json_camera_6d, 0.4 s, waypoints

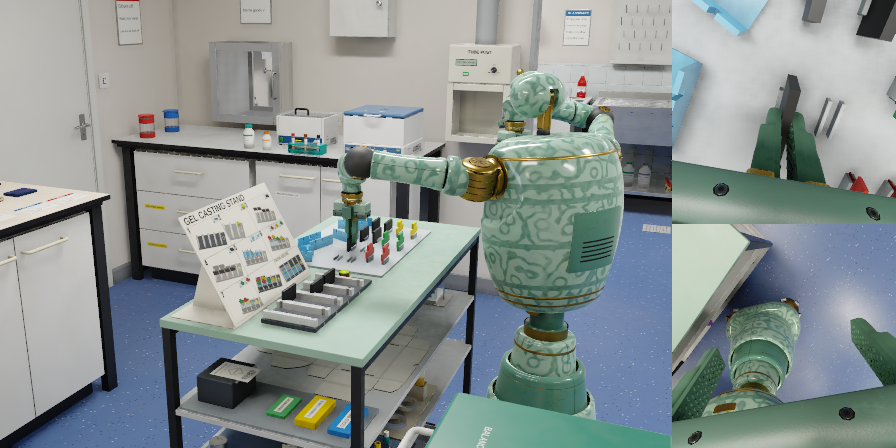R 598 -198 2509, 0 96 28, 86 -14 48, 110. L 51 45 2360, 0 96 28, 92 11 -38, 7. Base. Camera 741, 0 -96 -28
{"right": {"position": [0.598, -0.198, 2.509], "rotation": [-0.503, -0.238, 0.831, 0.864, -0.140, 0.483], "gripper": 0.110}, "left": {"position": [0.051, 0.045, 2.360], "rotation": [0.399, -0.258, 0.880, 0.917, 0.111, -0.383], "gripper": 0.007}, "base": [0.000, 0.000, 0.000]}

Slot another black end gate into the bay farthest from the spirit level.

{"right": {"position": [0.598, -0.198, 2.509], "rotation": [-0.502, -0.238, 0.831, 0.865, -0.140, 0.482], "gripper": 0.110}, "left": {"position": [0.050, 0.024, 2.353], "rotation": [0.399, -0.259, 0.880, 0.917, 0.113, -0.383], "gripper": 0.000}, "base": [0.000, 0.000, 0.000]}
